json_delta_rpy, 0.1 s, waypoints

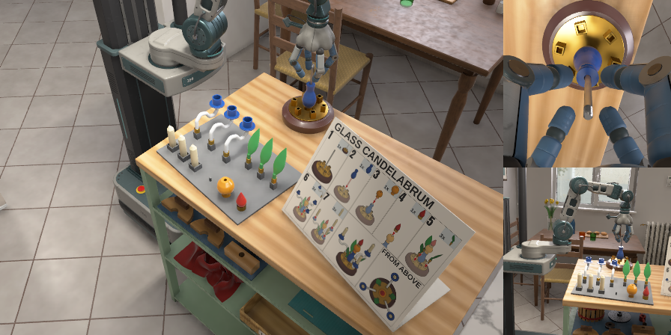R 577 131 184, 0 0 -100, 58 81 0, 45, tips 0 -32 158, 31 0 158, 0 32 157, -31 0 158. Base. Camera 1267 -898 1042, -47 51 -72, 74 67 0

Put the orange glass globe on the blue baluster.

{"arm": {"position": {"x": 0.5, "y": -14.5, "z": 47.2}, "rotation": {"roll": 0.2, "pitch": 0.2, "yaw": 0.2}, "grip": 0.35, "thumb": {"thumb_x": 0.0, "thumb_y": -7.5, "thumb_z": 0.0}, "index": {"index_x": 7.5, "index_y": 0.0, "index_z": 0.0}, "middle": {"middle_x": 0.0, "middle_y": 7.5, "middle_z": 1.0}, "ring": {"ring_x": -7.5, "ring_y": 0.0, "ring_z": 0.0}}, "base": {"forward": 0.3, "left": 0.0, "turn_left": 0.0}}
